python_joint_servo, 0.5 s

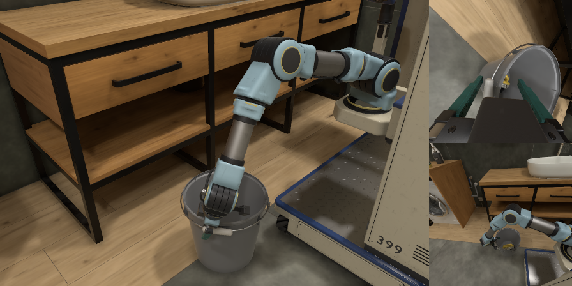R joints 14 68 13 84 -55 57 84, 694 -311 244, -24 -49 -84, -69 -52 50, 80. Torso joints 201. Camera 1230 298 1018, -58 -62 -52, -72 69 -1
arm.servo_j([0.249, 1.186, 0.222, 1.462, -0.959, 0.986, 1.465])
arm.gripper.move(0.080)
torso.move(0.201)

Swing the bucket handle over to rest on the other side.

arm.servo_j([0.239, 1.159, 0.231, 1.465, -0.942, 1.008, 1.456])
